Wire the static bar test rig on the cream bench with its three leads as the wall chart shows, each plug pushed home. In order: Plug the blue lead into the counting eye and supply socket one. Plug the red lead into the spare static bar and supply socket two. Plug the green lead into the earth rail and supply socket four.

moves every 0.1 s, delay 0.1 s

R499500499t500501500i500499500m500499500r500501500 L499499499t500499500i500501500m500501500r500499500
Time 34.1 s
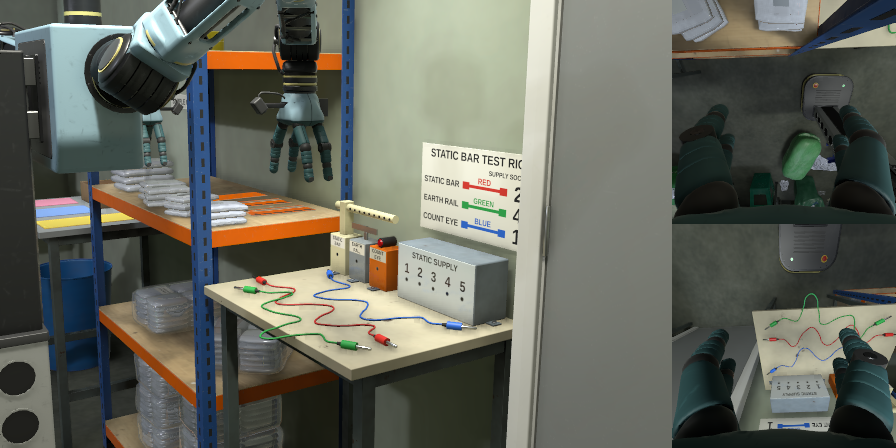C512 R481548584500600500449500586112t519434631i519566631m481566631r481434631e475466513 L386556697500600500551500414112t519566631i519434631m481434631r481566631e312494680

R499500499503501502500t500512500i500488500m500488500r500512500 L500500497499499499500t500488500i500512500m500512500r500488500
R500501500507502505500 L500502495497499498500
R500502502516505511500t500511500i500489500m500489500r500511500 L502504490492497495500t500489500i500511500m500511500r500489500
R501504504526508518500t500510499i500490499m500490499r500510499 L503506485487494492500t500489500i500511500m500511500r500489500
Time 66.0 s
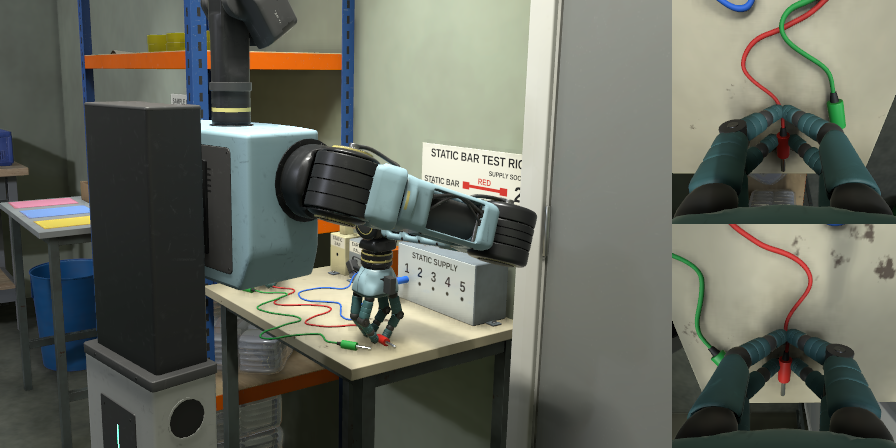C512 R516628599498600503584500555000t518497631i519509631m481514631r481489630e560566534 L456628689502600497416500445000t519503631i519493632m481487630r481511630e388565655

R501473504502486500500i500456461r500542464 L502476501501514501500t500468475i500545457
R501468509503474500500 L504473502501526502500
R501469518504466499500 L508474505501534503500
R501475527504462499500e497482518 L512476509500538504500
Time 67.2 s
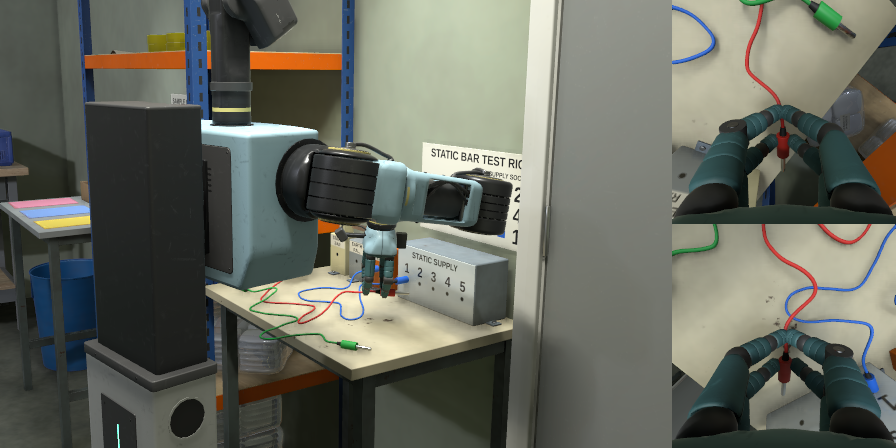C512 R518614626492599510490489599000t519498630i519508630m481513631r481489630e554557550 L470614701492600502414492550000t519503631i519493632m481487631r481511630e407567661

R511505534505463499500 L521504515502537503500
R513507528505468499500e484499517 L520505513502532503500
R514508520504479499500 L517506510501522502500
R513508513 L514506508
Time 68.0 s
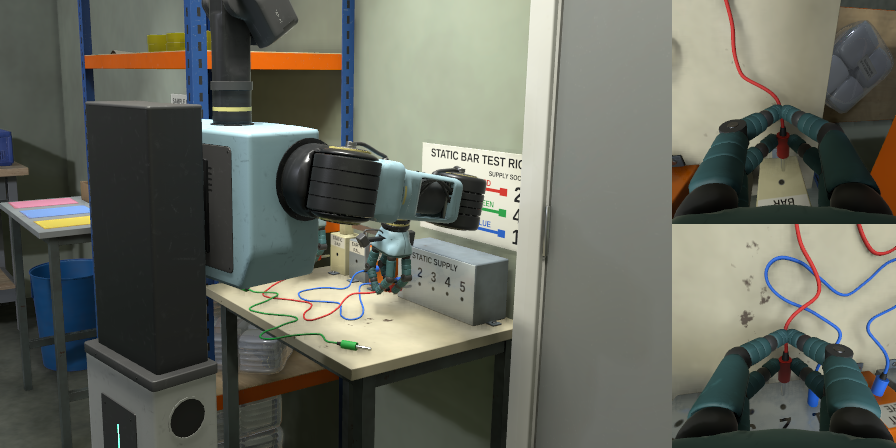C512 R524618641488599511446484583000t519498630i519508630m481513631r481489630e545557559 L480618709490599508446488583000t519503631i519493632m481487631r481511630e421567662

hold
hold
R506499500502497498500 L505498501
R511499502502495497500 L510498504
R513499503502496497500 L512498505501501499500
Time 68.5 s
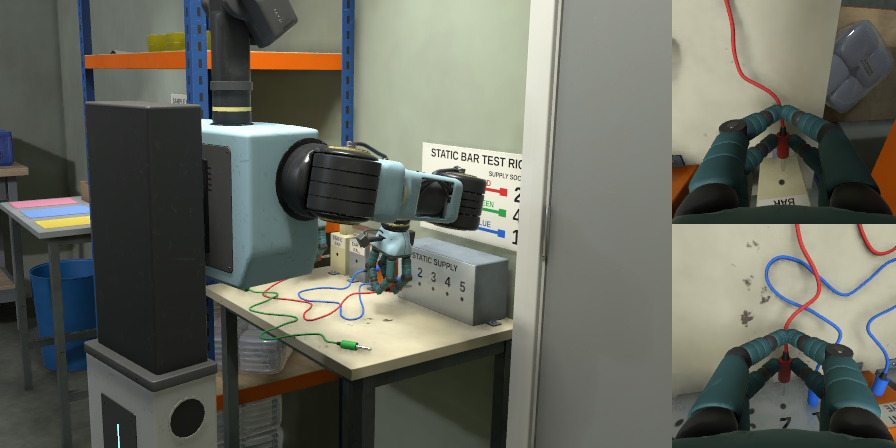C512 R524618641489599511445484582000t519498630i519508630m481513631r481489630e545557559 L480618709490599508446488583000t519503631i519493632m481487631r481511630e421567662

R512500504 L511498505
R509500504501499499500 L509498504
R507499503 L508499504
R507499503 L508499504
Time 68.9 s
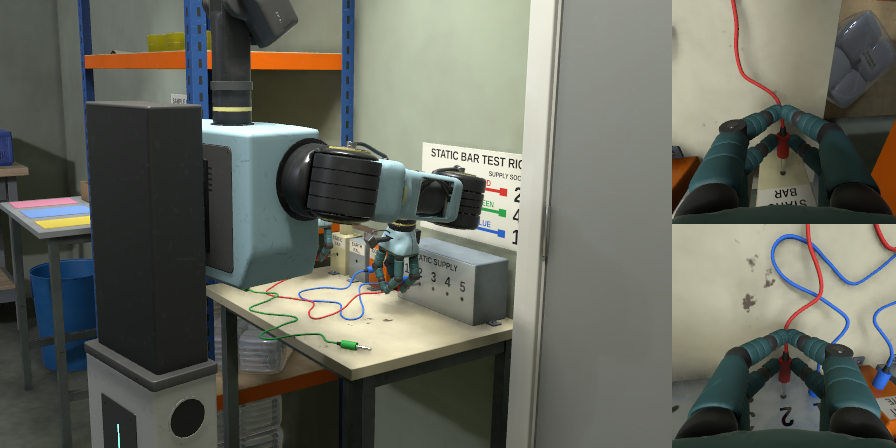C512 R529618643491599512442484580000t519498630i519508630m481513631r481489630e545557560 L484618711491599509446488583000t519503631i519493632m481487631r481511630e426567662

R508499504 L509499504
R509499504 L509499504
R509499505 L509498504
R509499505500501500500 L509498504
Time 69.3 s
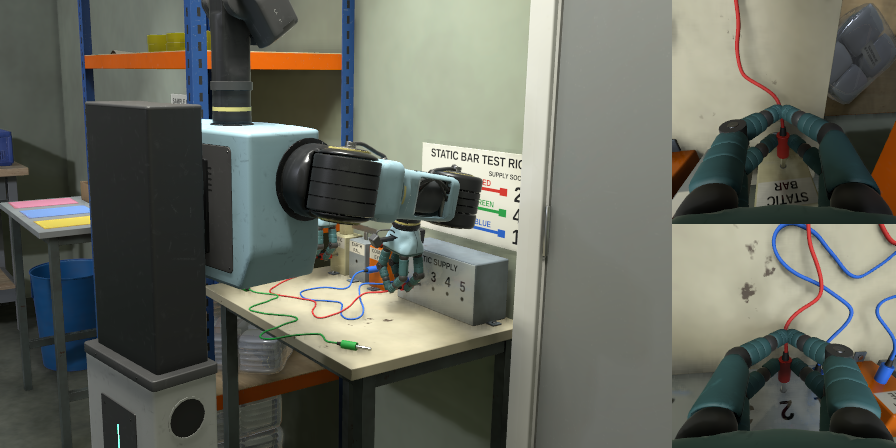C512 R531618644491599513442484580000t519498630i519508630m481513631r481489630e544557561 L487618713491599508446488583000t519503631i519493632m481487631r481511630e430566662

R510499505 L510499505
R513500506 L512500506
R513500507501501499500 L512500507
R514500507 L514499507
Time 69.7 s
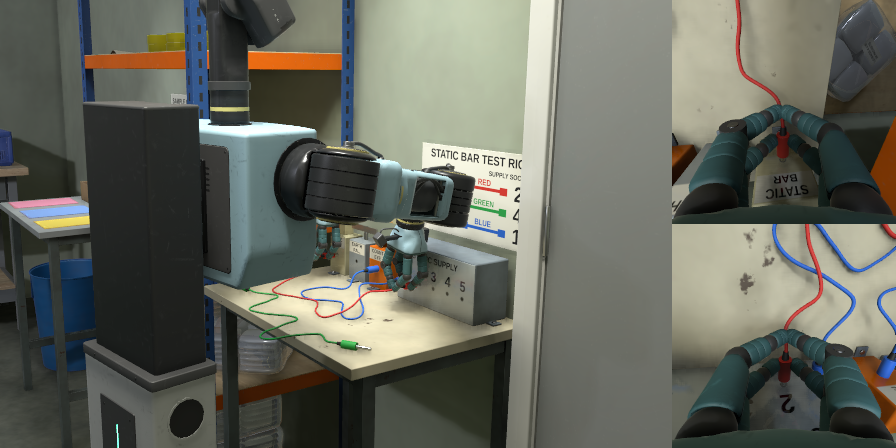C512 R533618646490599512442484580000t519498630i519508630m481513631r481489630e541557563 L488617714490599508446488583000t519503631i519493632m481487631r481511630e435564661

R516500508 L515499508
R517500509r500543464 L514500508
L513500507
R513500507
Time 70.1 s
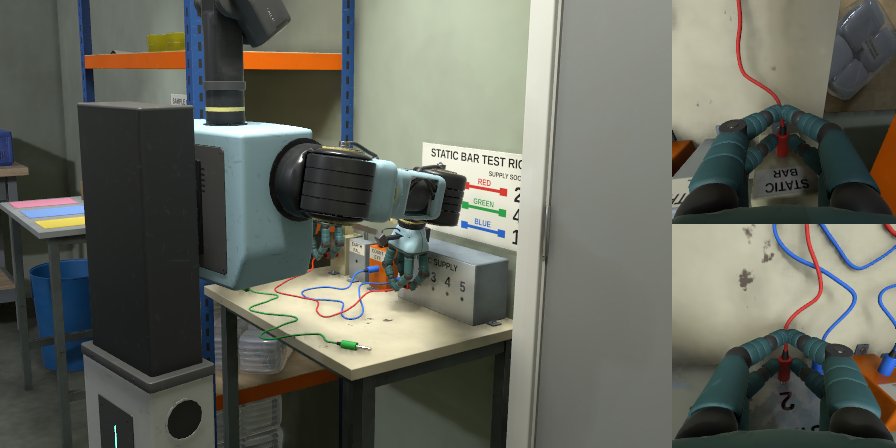C512 R534618647490599512442484580000t519498630i519508630m481513631r481489630e539557564 L490617716490599508446488583000t519503631i519493632m481487631r481511630e441562659

L509499504501500499500
hold
hold
hold
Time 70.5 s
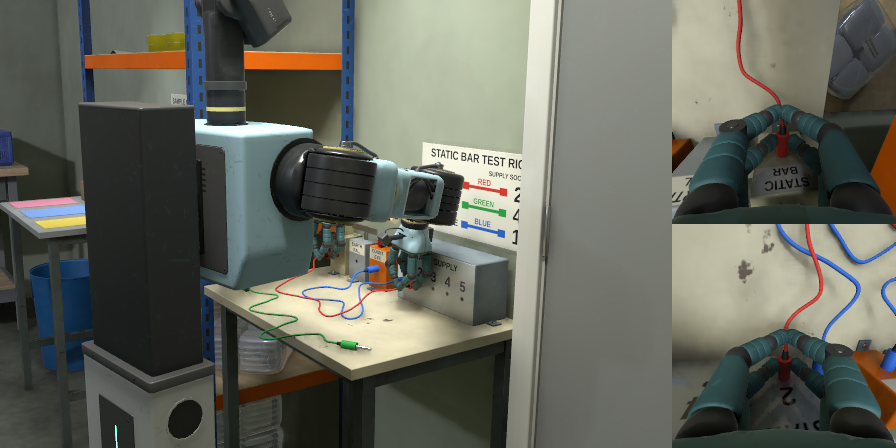C512 R536618647491599512442484580000t519498630i519508630m481513631r481489630e538557565 L491617716490599508446488583000t519503631i519493632m481487631r481511630e443562659

R505499502 L505500502
R501499499 L501500499
R499499497 L498500497
R497499496 L497499496
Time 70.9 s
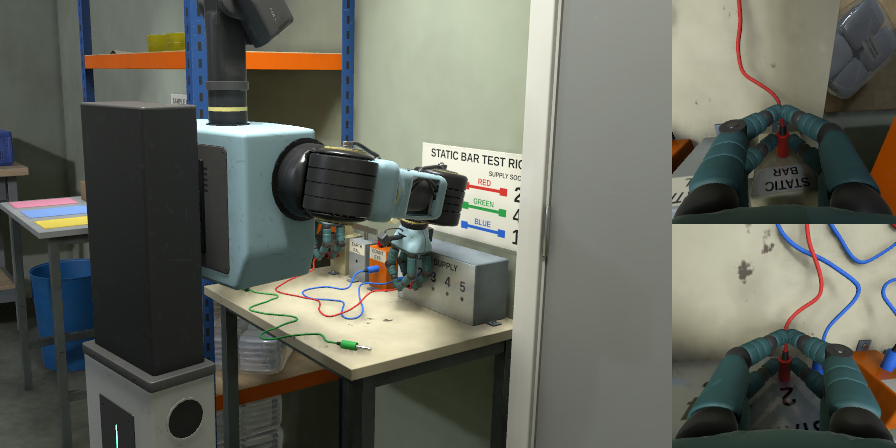C512 R535618647491599513442484580000t519498630i519508630m481513631r481489630e539557565 L491617716490599508446487583000t519503631i519493632m481487631r481511630e441563660

hold
hold
hold
hold
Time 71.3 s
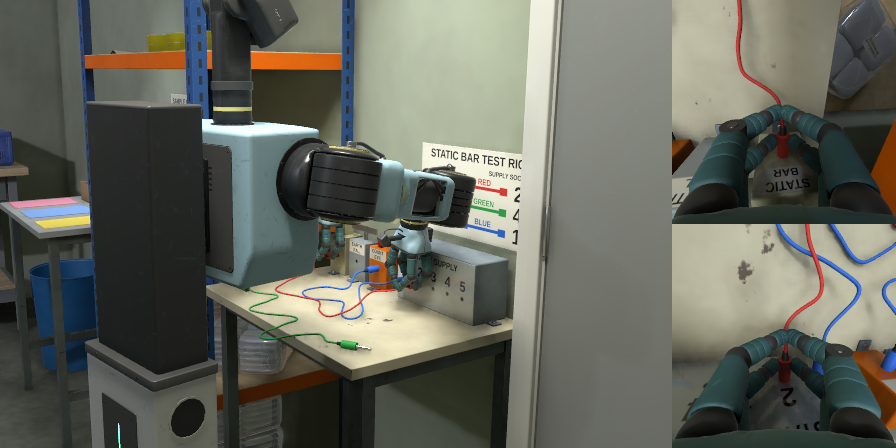C512 R535618647491599513443484580000t519498630i519508630m481513631r481489630e542557563 L491617716491599509446488583000t519503631i519493632m481487631r481511630e437564661

R499499497i500458463m500456464r500542465 Lt500469476i500545458r500458465
R499499498t500520485i500467475m500464476r500534477 L500499498t500479484i500535472m500535476r500467477
R500499498t500499497i500490494m500487494r500511494 Lt500500496i500510492m500513493r500489494
Rt500483501i500510500m500505500r500493500 L500499498t500516500i500489499m500495500r500508500
R500498498t500481501i500515501m500508500r500490500 L500498498t500518501i500484500m500492501r500510501
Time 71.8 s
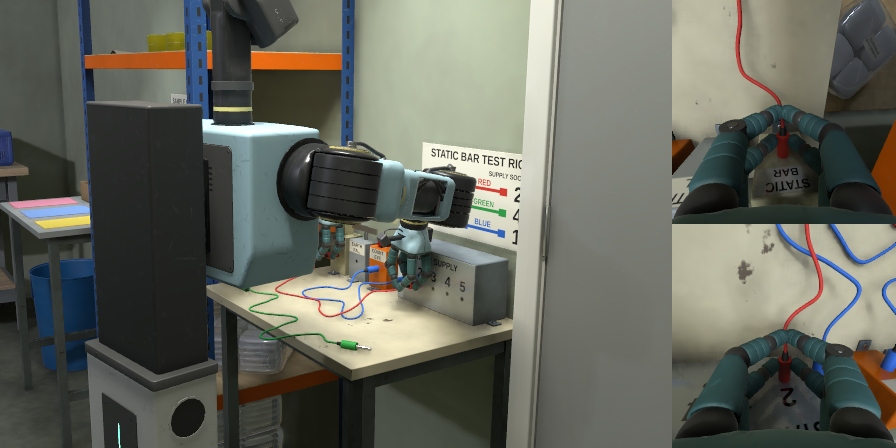C512 R535618647491599513442484580000t518497630i519508630m481514631r481488630e541557563 L491618716491599509446488583000t519504630i519494631m481487631r481512630e437564661

R500497498t500482502i500517502m500509501r500490501 L499496498t500517502i500482501m500491501r500511501
R498492495t500492500i500510501m500506500r500493501 L496490495t500507501r500507501
R494487491t500499500i500503500m500502500r500498500 L492484491500498500500t500501500i500496500m500498500r500502500
R487481481499504501500i500499500e517490486 L484480483500491499500i500501500
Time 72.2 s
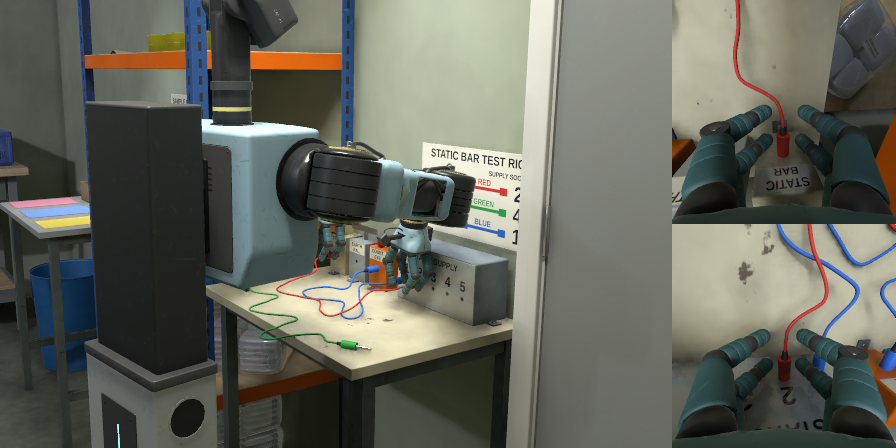C512 R535617647491599513443484580028t519477631i519522631m481521631r481479631e542556563 L490617715491599509446488583028t519522631i519478631m481478631r481522631e436564661

R481479470498510501500m500499500r500501500e523490480 L476480476500481498500r500499500e464503506
R475484461497516501500 L470486471499472498500m500501500
R472492456497521501500 L467493470499465498500
R471498454496524501500 L467499470498462497500
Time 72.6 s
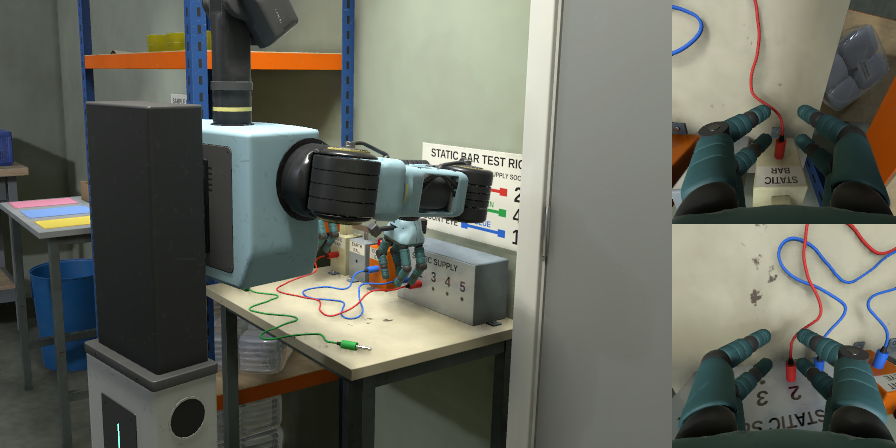C512 R530611639492599513450485585026t519479631i519521631m481521631r481479631e549554557 L484611709491599508432488573027t519521631i519479631m481478631r481522631e425565663

R470502453496526501500 L467503470498460497500
R470504453495526501500 L467504470498460497500
R469505452495526501500e511503483 L466504470499460497500
R470505452495526501500 L466504471499460497500
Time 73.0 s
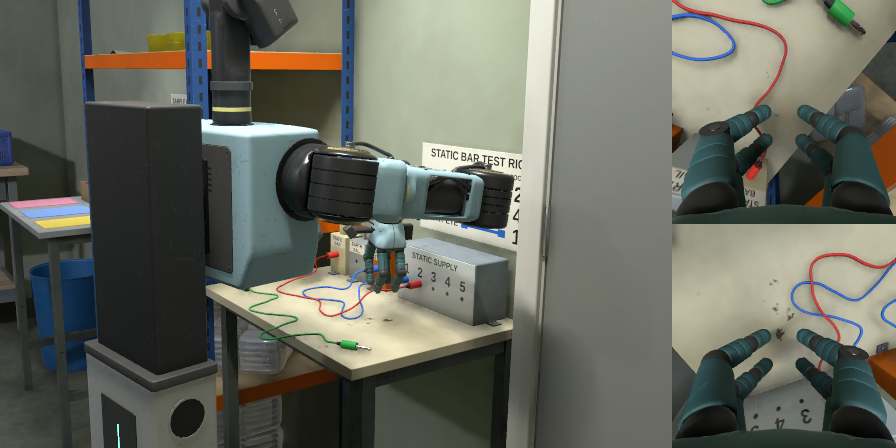C512 R520611625495599511476488596026t519479631i519521631m481521631r481479631e555555549 L473611700493600503407492537026t519521631i519479631m481479631r481521631e410568661

R470505452495526501500 L467504471499460497500
R470505453495527501500 L467504471498460497500
R470506453496527501500 L467505470498459497500e456476489
R470506453496526501500 L467506470498459497500
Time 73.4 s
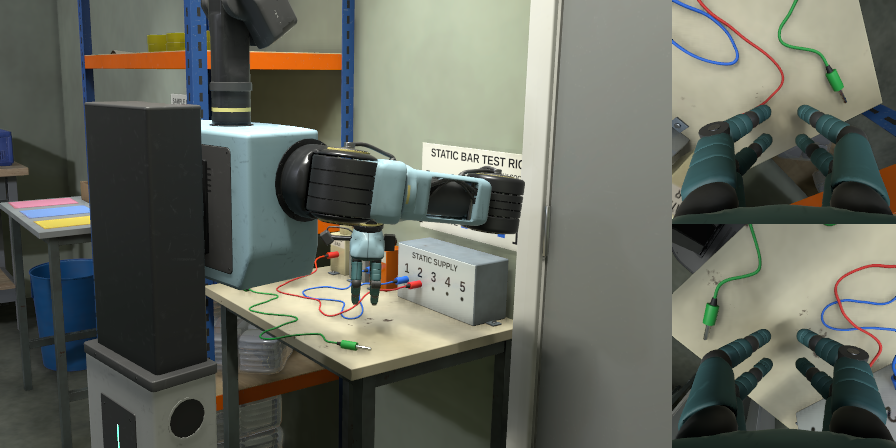C512 R510613609497600507506493600026t519479631i519521631m481521631r481479631e558556544 L462613691496600500400496493026t519521631i519479631m481479631r481521631e395566658

R470508454496526501500 L468507471499460497500
R473511459496523501500 L471509473499463497500
R478515466496520501500 L476512477499468497500
R486516477497513501500 L483515484498478498500
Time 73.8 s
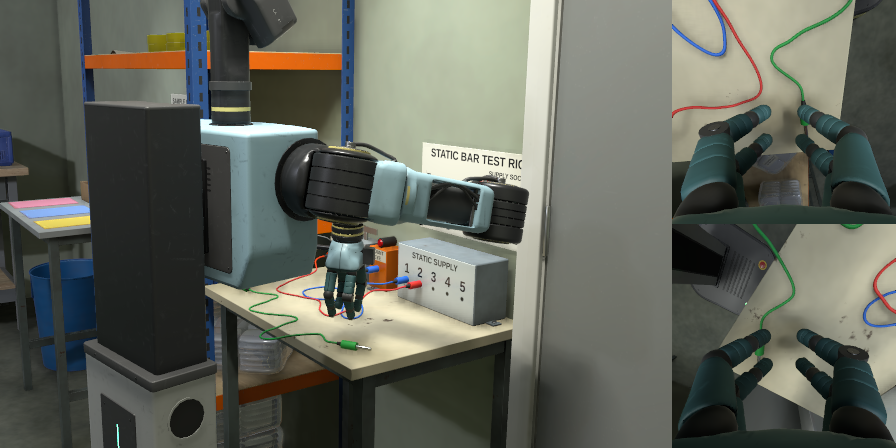C512 R500616595498600504535497594026t519479631i519521631m481521631r481479631e558560541 L452616682500600499414500450026t519521631i519479631m481479631r481521631e381553654

R493515487 L490515490
R497510494 L495511495
L498505498
hold
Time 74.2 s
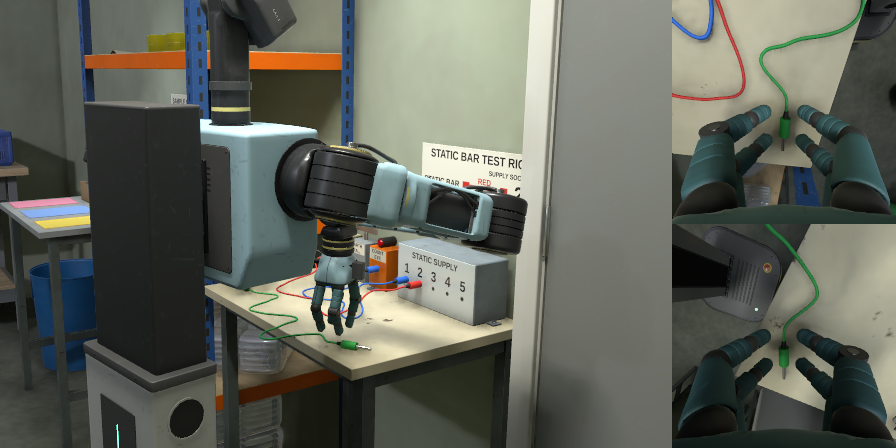C512 R497621589497600502545500589026t519479631i519521631m481521631r481479631e558563540 L448620678502600497425500434026t519521631i519479631m481479631r481521631e377545652

hold
hold
hold
R502504499 L500504497501503500500
R503509498 L501508495501505500500
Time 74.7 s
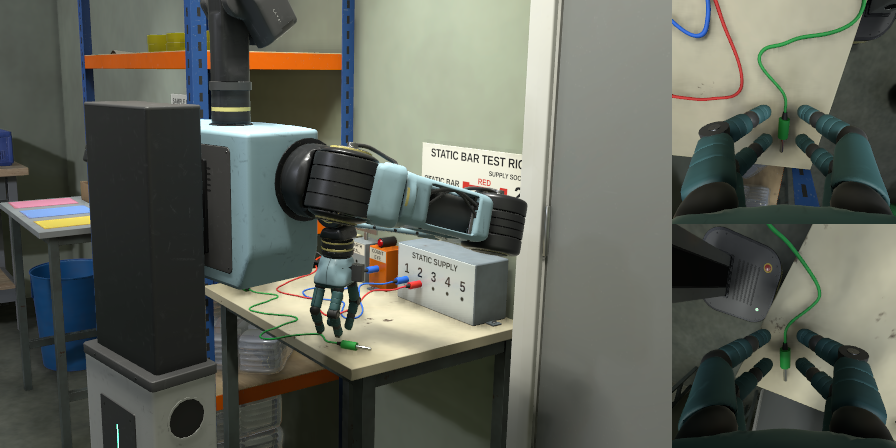C512 R497621589497600502545500589026t519479631i519521631m481521631r481479631e558564540 L447621678502600497425500434026t519521631i519479631m481479631r481521631e377545652

R503514498 L501513494501506500500
R503516498500499500500 L501516494500505500500
R501515498 L500515496500504500500
R501512499e500502499 L500513497
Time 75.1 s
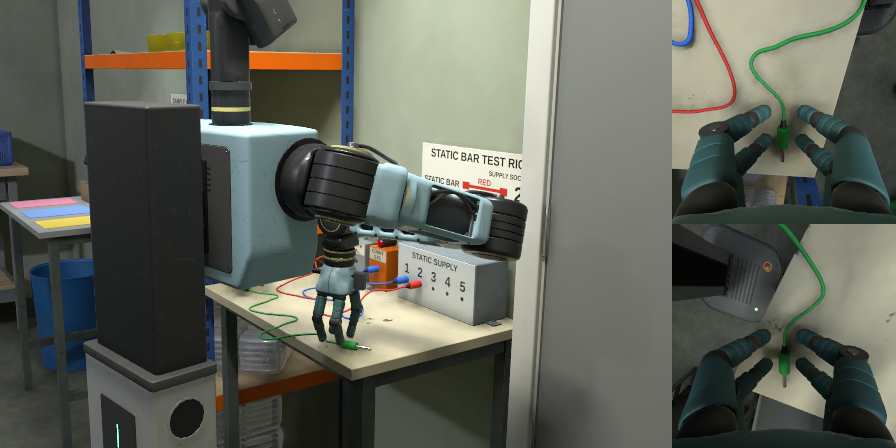C512 R498626589497600501545500590026t519479631i519521631m481521631r481479631e558565539 L448625676502600497421500439026t519521631i519479631m481479631r481521631e378547652

R500508499 L499509499
R500505499
R500503499 L500502499
hold
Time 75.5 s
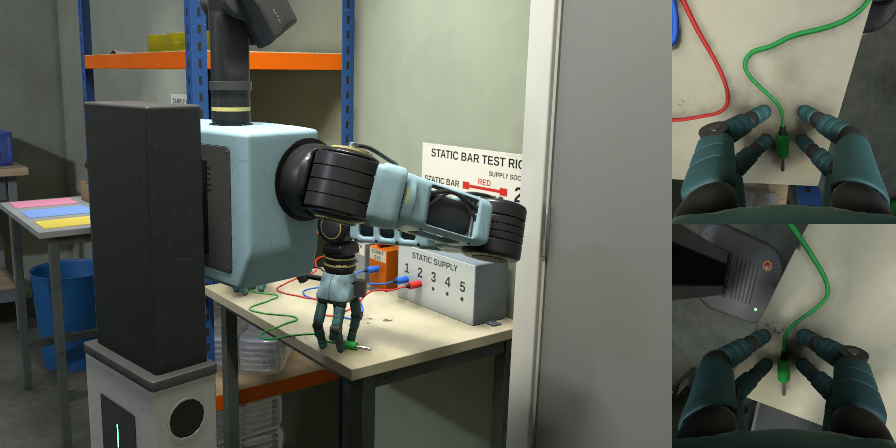C512 R498628589497600501544500590026t519479631i519521631m481521631r481479631e558566539 L447628676502600498420500440026t519521631i519479631m481479631r481521631e378549652

hold
R500500499t500504500i500496500m500496500r500504500 Lt500496500i500504500m500505500r500495500
L500500499
Rt500504500i500496500m500496500r500504500 Lt500496500i500504500
Rt500504500i500496500m500495500r500504500 Lt500496500i500504500m500505500r500495500
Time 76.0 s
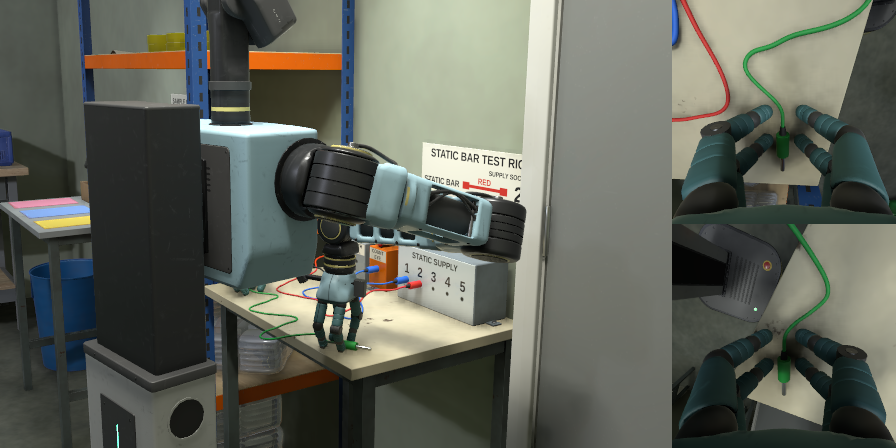C512 R498628589497600501544500590021t519482631i519519631m481519631r481481631e558566539 L448628676502600498420500440021t519519631i519481631m481481631r481519631e378549653

Rt500504500i500496500r500504500 Lt500496500i500504500m500505500r500496500
Rt500504500i500496500m500495500r500504500 Lt500496500i500504500m500505500r500496500
Rt500504500i500496500m500495500r500504500 Lt500496500i500504500m500505500r500495500
Rt500504500i500496500m500495500r500504500 Lt500496500i500504500m500501499r500500501
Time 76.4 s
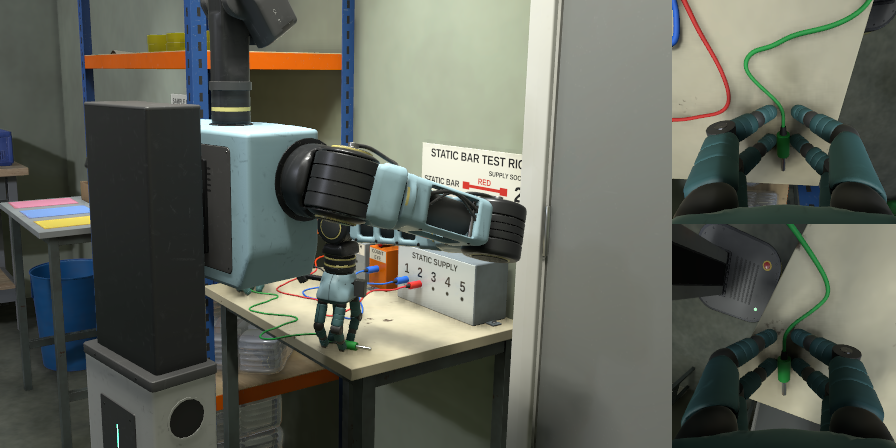C512 R498628589497600501544500590012t519486631i519514631m481516631r481485631e558566539 L448628676502600498420501440012t519514631i519486631m481484631r481514631e378549653

R500501499t500504500i500496500m500501500r500499500 L499501498t500496500i500504500m500501499r500501500
Rt500504500i500496500m500501500r500499500 Lt500496500i500504500
Rt500504500i500496500 Lt500496500i500504500m500501500r500501500
Rt500504500i500495500 Lt500495500i500504500m500501500
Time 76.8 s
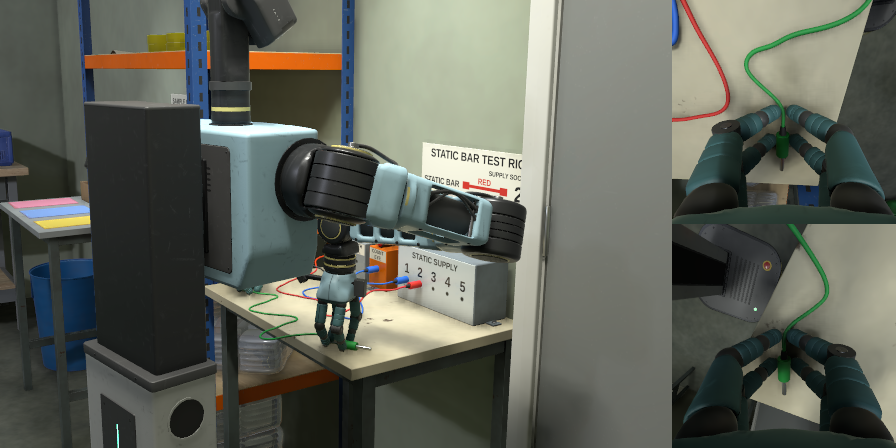C512 R498628589497600502544500590003t519491631i519510631m481515631r481485631e558566539 L447628676502600498420500440003t519509631i519490631m481484631r481514631e378549653

Rt500505500i500500499 Lt500495500i500499500
Rt500505500i500501500 Lt500495500i500499500
Rt500506499 Lt500494500
R500500499t500507497i500489496m500491497r500509497 L500499498t500493496i500512495m500511496r500490496
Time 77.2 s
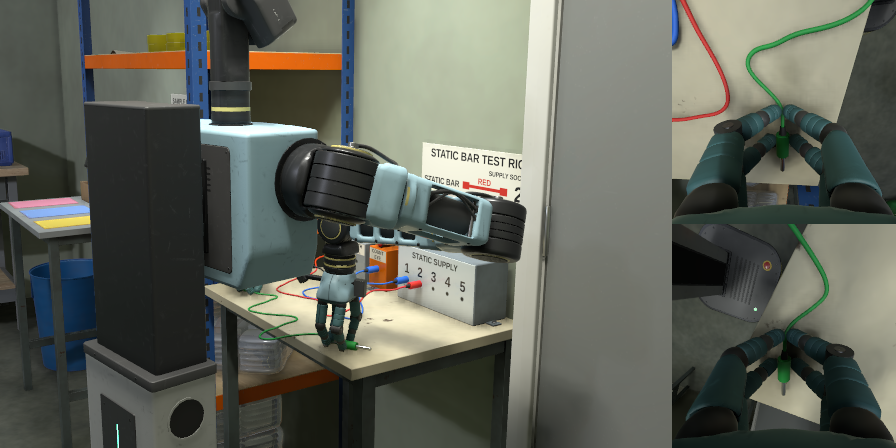C512 R498628589497600501544500590001t518494632i519511632m481515631r481485631e558566539 L447628676502600498420500440000t519506632i519489632m481484631r481514631e378549652

R500495499t500519489i500470483m500472486r500528486 L500492498500501500500t500481488i500532482m500530485r500471485
R500487499500499500500t500529479i500456466m500458470r500542470 L501483499500504500500t500471477i500545464m500543468r500458468
R503474502500492500500t500532475i500454459m500455463r500544464 L505472501500515500500t500468475i500546459m500545464r500456463
R508466506500484500500 L511467502500526500500
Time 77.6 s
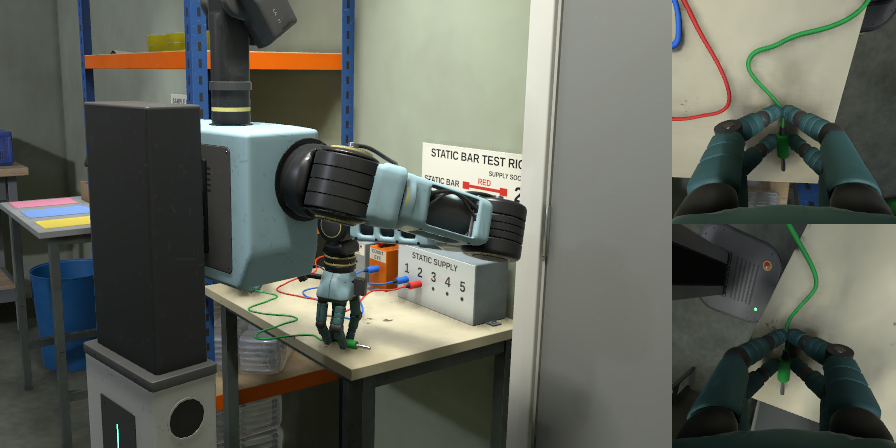C512 R498627589497600501544500590000t518496631i519509631m481513631r481488630e558565539 L448626676502600498419500441000t519504631i519491631m481486631r481511630e378548652

R518466515500478500500 L521469505500535500500i500545460
R526473522500474500500 L529475507500540500500
R532483528500473500500 L536484510500541500500
R535491531500473500500 L540490511501541500500
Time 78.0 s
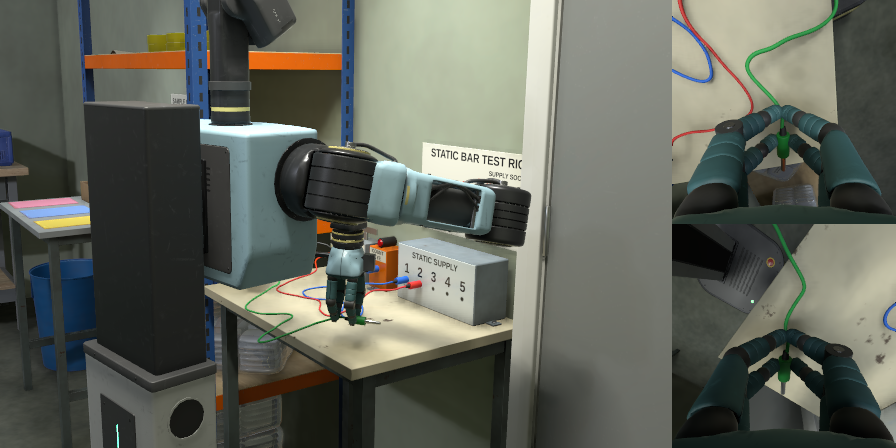C512 R502617593497600501524500597000t518497631i519509631m481513631r481489630e559559539 L453617678501600497404501472000t518504631i519491631m481487630r481511630e381554654

R536496532500473500500 L542495511501541500500
R537497532501473500500e498489508 L542496510501542501500
R537498532501472500500 L542498510501542501500
R537498532501472499500 L542498511501542500500
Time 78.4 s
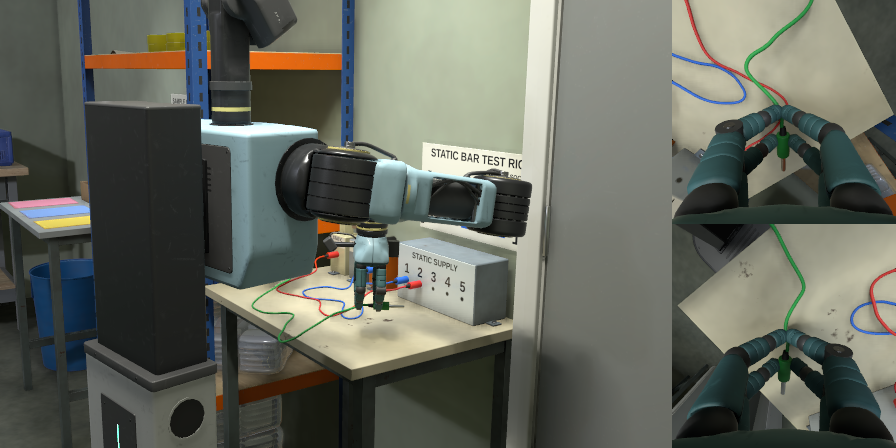C512 R514614604496600499493500600000t518497631i519509631m481513631r481489630e559556541 L467614682500600497402501520000t518503631i519492631m481487630r481511630e395568657

R536500532501472499500 L542500512501542500500
R536502531501473499500 L541501513501541500500
R534505527501476500500 L537504513501538500500
R531508523501480500500 L532506512501533499500
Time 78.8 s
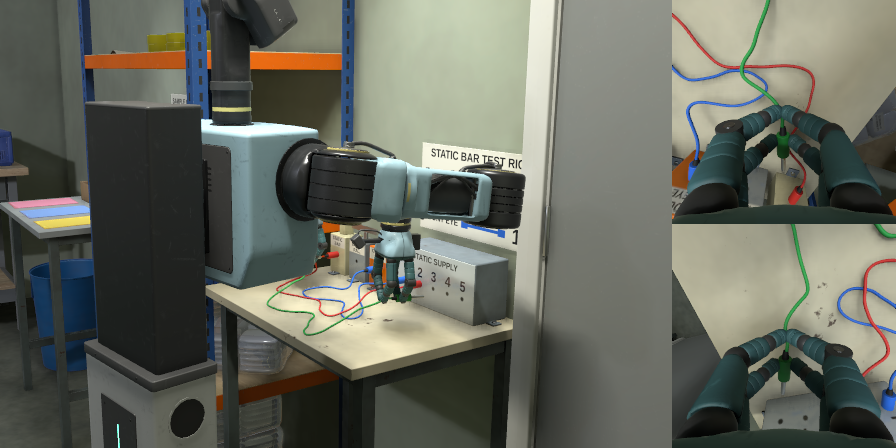C512 R527614615497600498462500592000t518497631i519509631m481513631r481489630e557554545 L481614686498600497422500563000t519503631i519492631m481487630r481511630e411572660

R523508516501487499500 L525508510501523499500
R515507510501493499500 L518508508
R508504504 L510505505
hold
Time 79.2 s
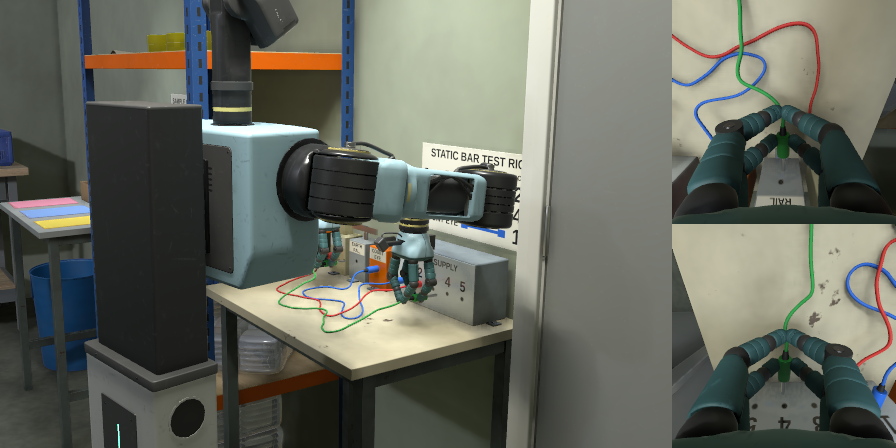C512 R535617622497600498446500584000t519497631i519509631m481513631r481489630e555555548 L490617690497600498445500583000t519503631i519492631m481487630r481511630e422572660

hold
R500500499 L500500499501500500500
hold
hold
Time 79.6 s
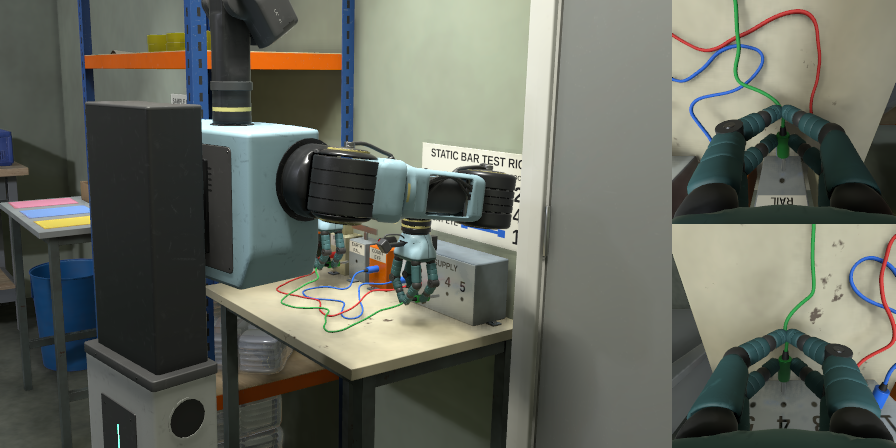C512 R536617622497600499445500584000t519497631i519509631m481513631r481489630e555555548 L491618691497600499445500584000t519504631i519492631m481487630r481511630e423572660

hold
R505500500501497499500 L505499502
R510500502501494498500 L510499505499501500500
R512500503 L512499506
R511500504 L511499505
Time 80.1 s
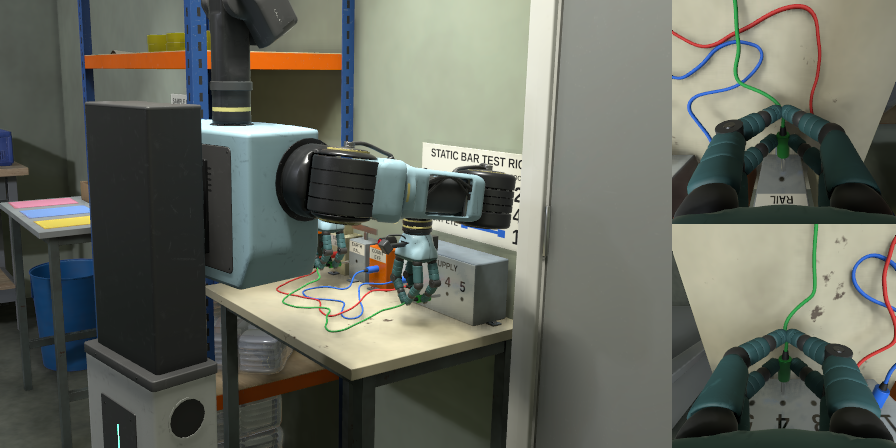C512 R538618623498600499443500582000t519497631i519509631m481513631r481489630e555555549 L492618692497600499446500584000t519504631i519492631m481487630r481511630e425571660

R509500504 L509499504
R508499504 L508499504
R508499504t500530476 L508499504501500500500
R508499504 L508499504
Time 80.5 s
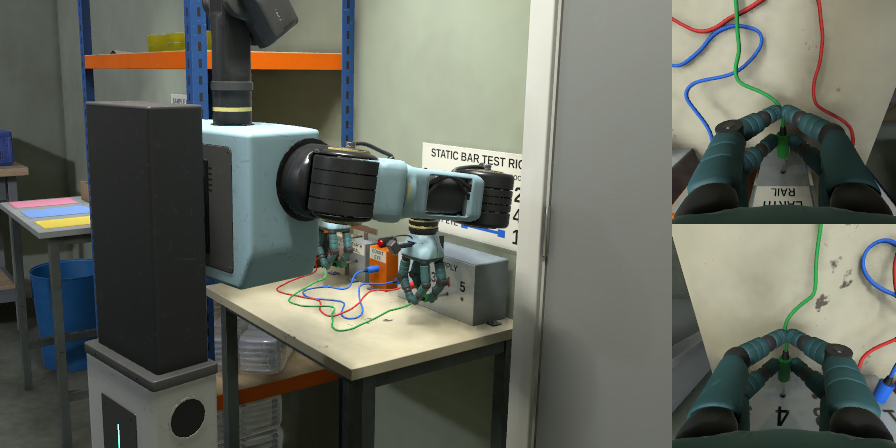C512 R541618625499600499441500581000t519497630i519509631m481513631r481489630e554555550 L496618694497600498446501584000t519504631i519492631m481487630r481511630e430571660

R509499504 L509499504
R509499505501500499500 L509499505
R509499505 L509499505
R510500505i500456460 L510499505
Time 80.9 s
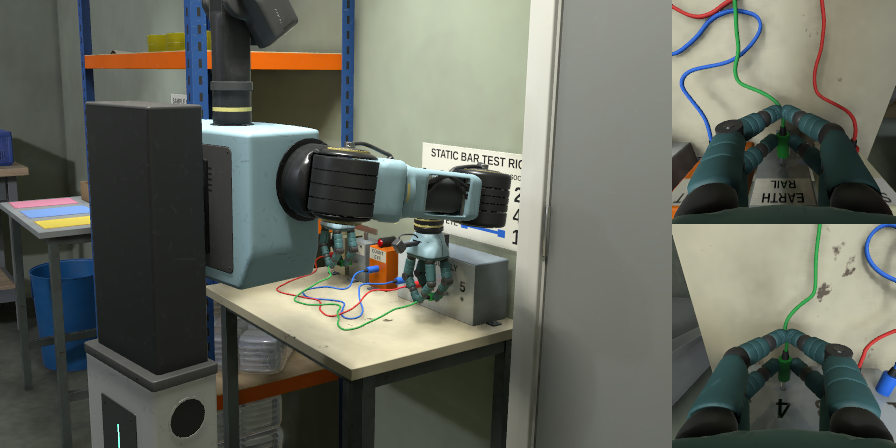C512 R544618626499600499441500581000t519497630i519508631m481513631r481489630e553555551 L499618696497600498446500584000t519504631i519492631m481487630r481511630e434570660

R511500506 L511499506
R512500507500501500500 L512499507
R513500507 L513499507
R515500509 L514499508
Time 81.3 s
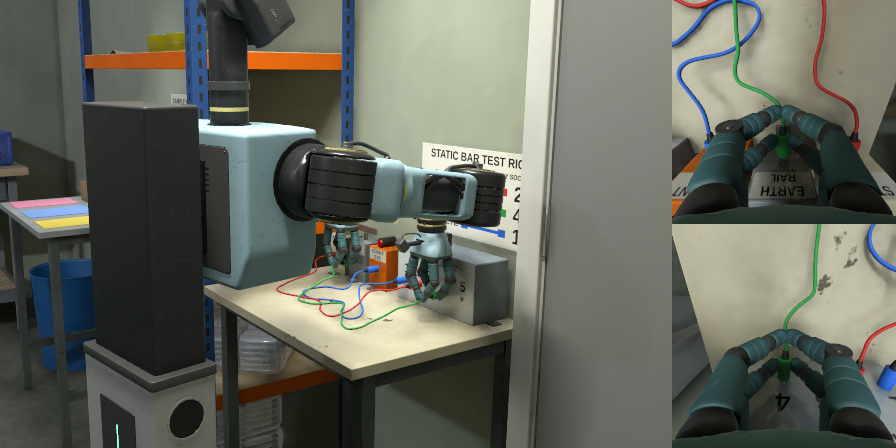C512 R546618628499600499441500581000t519497630i519508631m481513631r481489630e552555552 L501618697497600498446500584000t519504631i519492631m481487630r481511630e438568659

R516501509 L514500508
R514500508 L513500507
hold
hold
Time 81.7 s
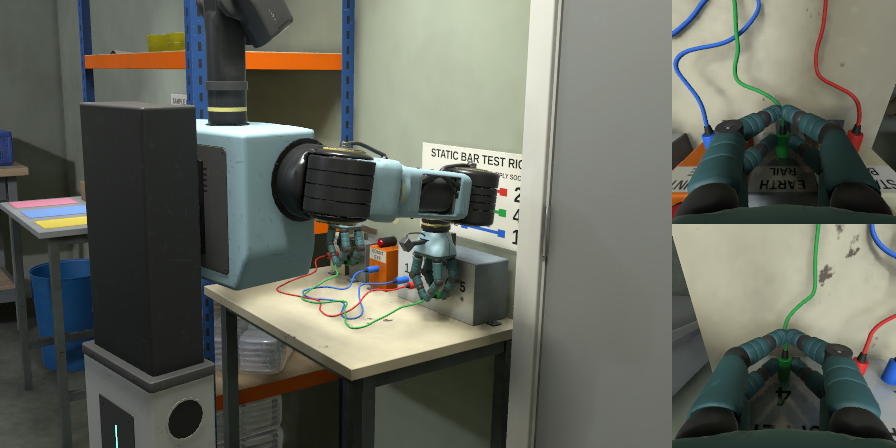C512 R548618629499600499441500581000t519497630i519508631m481513631r481488630e551555554 L503618699496600498446500584000t519504631i519492631m481487630r481511630e442567658

hold
L509499505
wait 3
R504500502 L504499502
R500500499e504495497 L500499499
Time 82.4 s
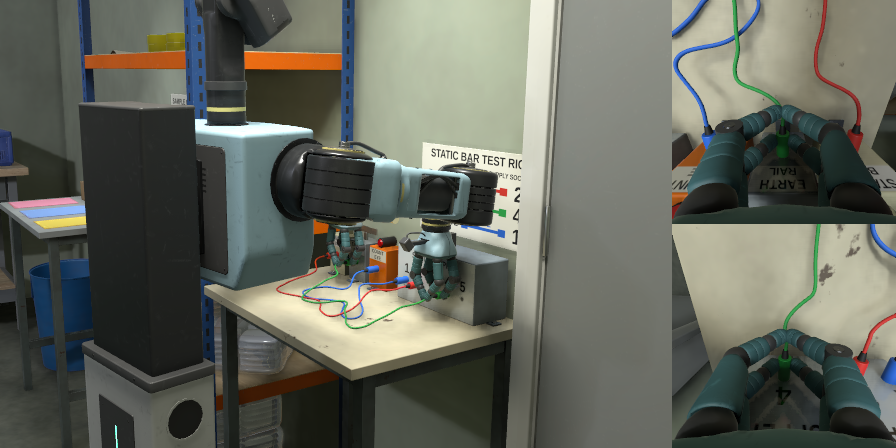C512 R548618629499600499441500581000t519497630i519508631m481513631r481488630e550555554 L503618699496600498446500584000t519504631i519492631m481487630r481511630e443566658

R498500498 L498499498
R497500497 L497499497
L497499497
R498499497
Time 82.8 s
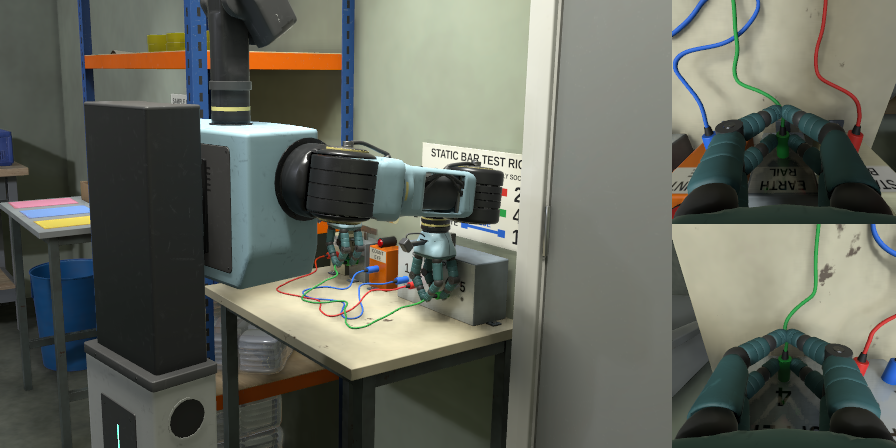C512 R548618629500600499442500581000t519497630i519508631m481513631r481488630e552554553 L502618698497600498447500585000t519504631i519492631m481487630r481511630e439568659

hold
hold
R499499497t500529477i500457461m500456464r500542465 Lt500469476i500544461r500457464
R499499498t500518487i500468476m500467478r500531479 L499499498t500481486i500533476m500533478r500468478
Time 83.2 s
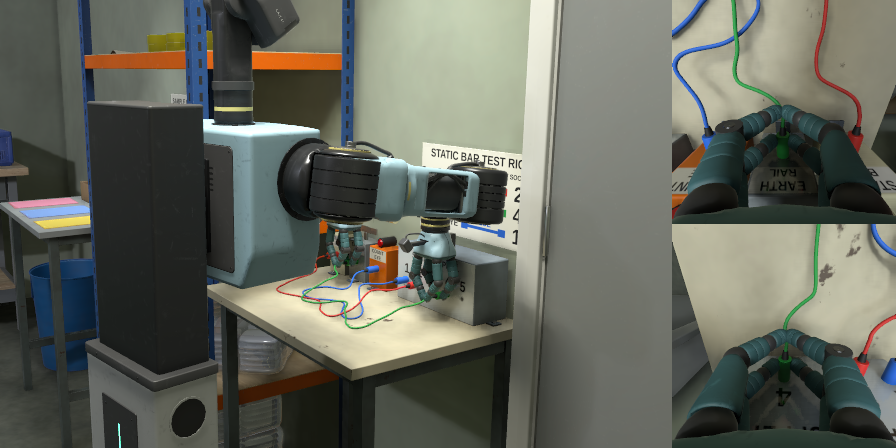C512 R548618629500600500442500581000t519497630i519508631m481513631r481489630e552554553 L502618698497600498446500584000t519504631i519492631m481487630r481511630e438568659

R500499498t500492498i500497495m500494495r500504496 Lt500507498i500503495m500506496r500496496
R500499499t500476501i500522500m500517500r500481501 L500499499t500526500i500478500m500483500r500519500
R500498499t500471502i500528501m500521501r500478501 L500498499t499528501i500472501m500479501r500523501
R499497499t500474501i500530501m500523501r500476501 L499496498t499526501i500470501m500477501r500524501
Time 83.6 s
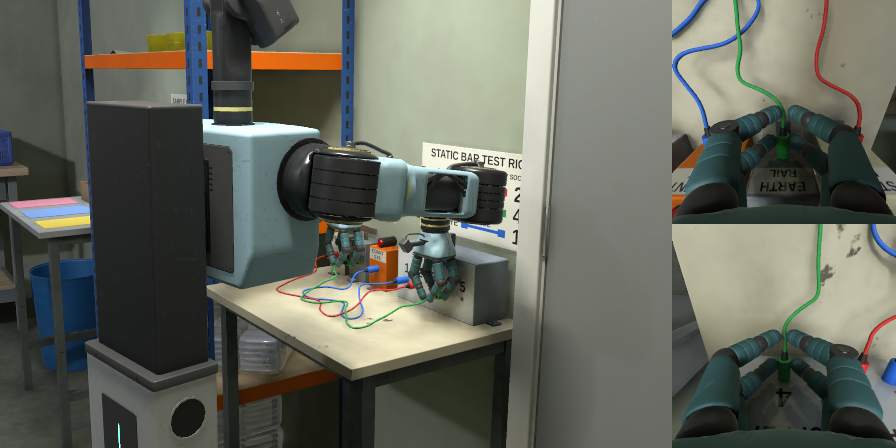C512 R548618629500600499442500581016t519483630i519515630m481519630r481481630e552554553 L502618698497600498446500584017t519518630i519485630m481481630r481518630e438568659

R497492497t500488500i500514500m500512500r500488500 L497491496t500510500i500486500m500489500r500512500
R493485494t500497500i500503500m500503500r500497500 L493484494t500502500i500496500m500497500r500503500
R487472489t500501500 L486471490i500502500
R480460485500501500500 L480460486500500499500
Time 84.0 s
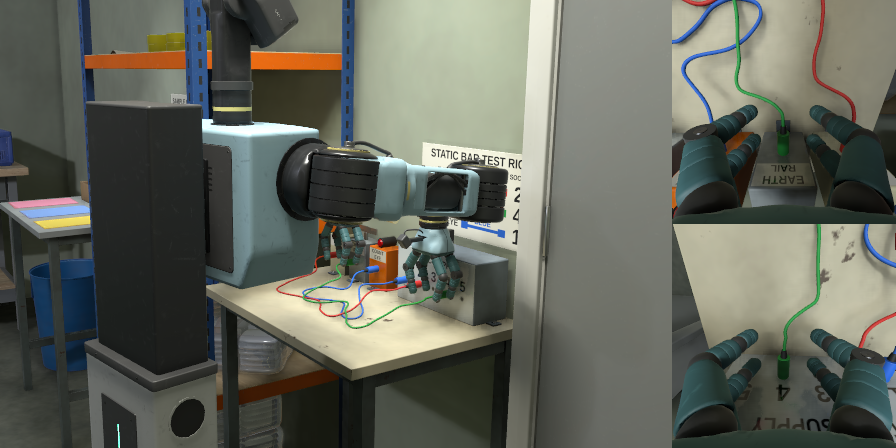C512 R546615628500600500442500581053t519466631i519535631m481534631r481465631e553553552 L501615697497600498446500584053t519534631i519465631m481466631r481534631e437568659

R475454482500502500500 L474454482501499499500m500501500e468488510
R472453480500503500500 L471453480501499498500e463480512
R472457480500503500500 L471457480e462474511
R474462481 L473462481500499499500e467472509
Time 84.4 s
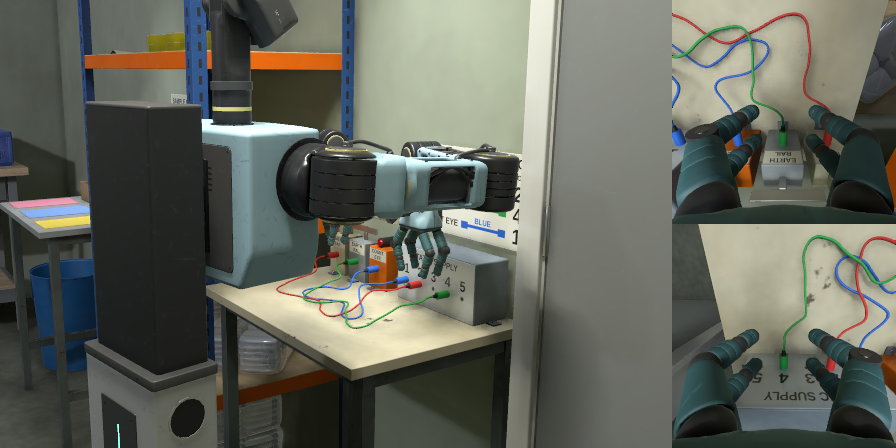C512 R538600623500600500444500583051t519467631i519533631m481533631r481467631e556547548 L493600692499600500446499584050t518533631i519467631m481466631r481533631e426565663

R480471485500502500500 L479471485e475478505
R486480489 L485480489e484484503
R493489494 L491489493
R497495496
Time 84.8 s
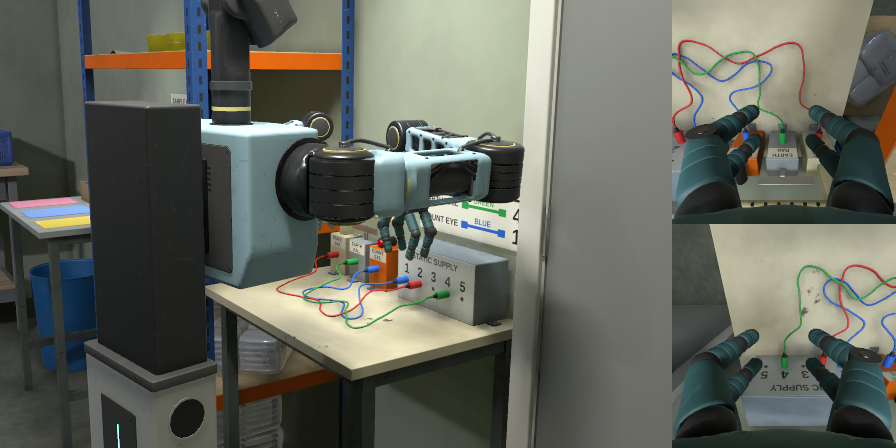C512 R532591618501600501445500584051t519467631i519533631m481533631r481467631e557543546 L486591688500600501445500584050t518533631i519467631m481466631r481533631e416557665

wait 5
R500499499
hold
hold
R499499498
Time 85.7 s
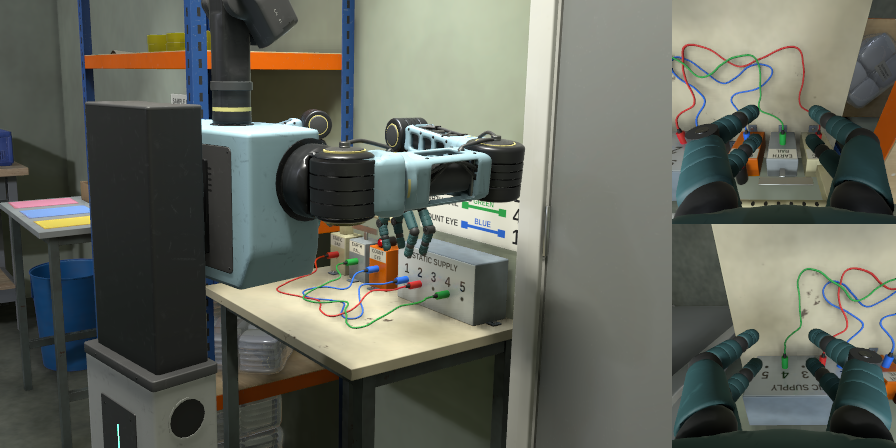C512 R531590618500600500445500584051t519467631i519533631m481533631r481467631e557543546 L486590688500600500445500583050t518533631i519467631m481466631r481533631e415556665

hold
hold
hold
hold
hold
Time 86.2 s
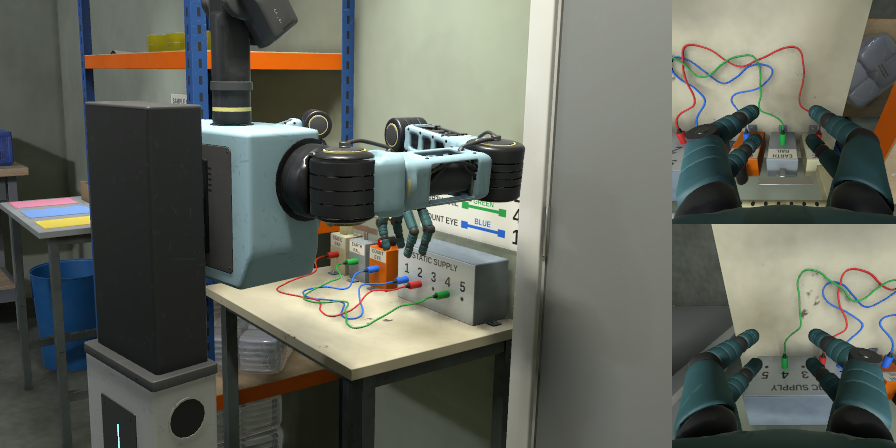C512 R531590618500600500445500584051t519467631i519533631m481533631r481467631e557543546 L486590688500600500445500583050t518533631i519467631m481466631r481533631e415556665

hold
hold
hold
hold
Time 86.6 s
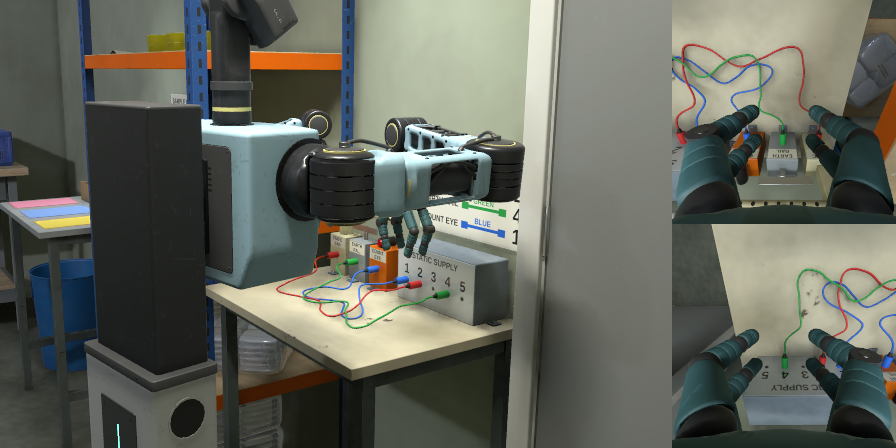C512 R531590618500600500445500584051t519467631i519533631m481533631r481467631e557543546 L486590688500600500445500583050t518533631i519467631m481466631r481533631e415556665

hold
